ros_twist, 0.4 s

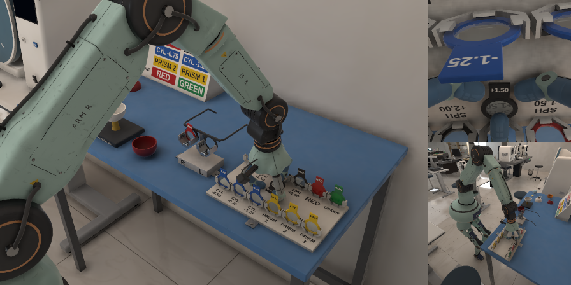R 506 -199 3, 19 -5 -98, 70 71 10, 30, tips 0 -23 133, 20 11 132, -20 12 133. Base. Camera -243 -488 688, 70 42 -57, 50 -86 -2

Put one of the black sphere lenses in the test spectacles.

twist: {linear: {x: 0.000, y: 0.000, z: -0.003}, angular: {x: 0.00, y: 0.00, z: 0.00}}
gripper: {position: 0.021}
thumb: {thumb_x: 0.000, thumb_y: 0.013, thumb_z: 0.000}
index: {index_x: -0.010, index_y: -0.004, index_z: 0.000}
middle: {middle_x: 0.012, middle_y: -0.007, middle_z: 0.000}
cmd_vel: {linear: {x: 0.000, y: 0.000}, angular: {z: 0.000}}
